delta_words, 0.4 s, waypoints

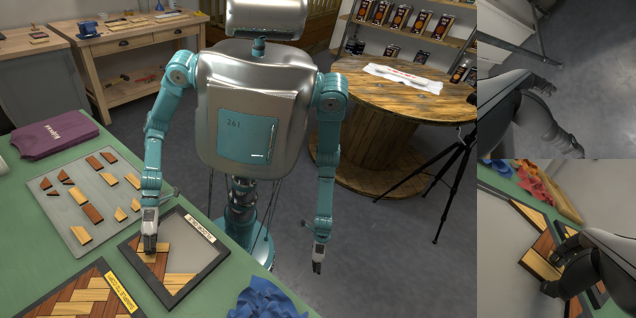R -239 844 487, -2 98 -21, 5 -21 -98, 37, tips 15 21 125, 24 73 125, 7 73 126. L 434 1105 602, 31 91 28, 20 -34 92, 96, tips 15 12 123, 21 -106 124, 4 -106 125. Base. Camera 1680, 4 66 75, 100 -7 0

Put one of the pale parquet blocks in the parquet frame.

R left 2 down 1 near 11 open 8t500496500i500504500m500504500 B500500500
